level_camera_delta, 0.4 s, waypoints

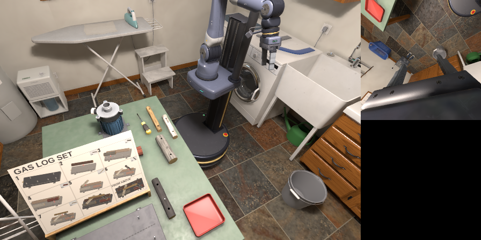R 415 452 771, 17 93 -33, 5 33 94, 80. Base. Camera 1724, 3 74 68, 100 -5 0

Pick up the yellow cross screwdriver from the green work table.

R500500500500500500500 B562609363
